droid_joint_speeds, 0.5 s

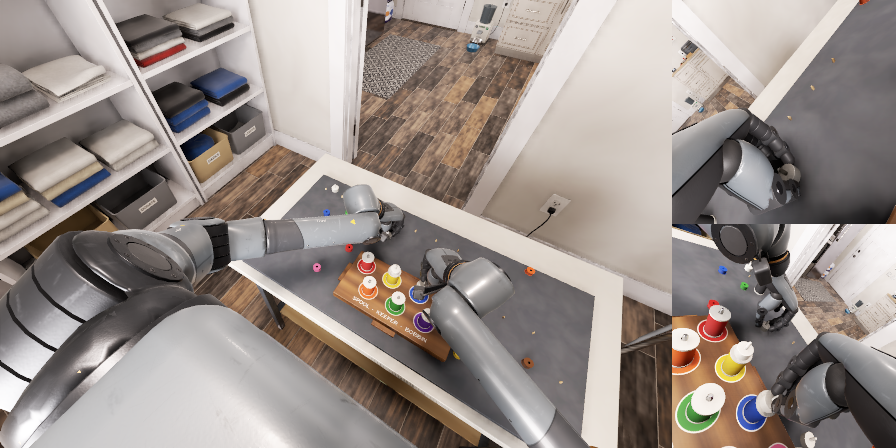R joints 21 26 -57 110 10 -66 39, 479 28 114, -1 0 -100, 85 52 -1, 0, tips 16 40 124, 24 56 125, 6 51 124, -13 41 60. L joints 23 40 -48 85 30 -40 26, 606 187 30, 1 0 -100, -93 37 -1, 16, tips 17 -31 124, 25 -64 124, 6 -63 125, -13 -42 57. Torso joints 776. Camera 112 41 723, 50 34 -80, 55 -83 0

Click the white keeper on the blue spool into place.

[0.09, 0.15, 0.13, 0.13, 0.31, -0.02, -0.23, 1.00, -0.003, -0.020, 0.004, 0.001, 0.016, 0.004, 0.000, 0.009, 0.001, 0.000, 0.000, 0.002, -0.08, 0.19, 0.05, 0.38, -0.02, -0.17, 0.13, 0.98, 0.000, 0.000, 0.000, 0.000, 0.000, 0.000, 0.000, 0.000, 0.000, 0.000, 0.000, 0.000, 0.000]
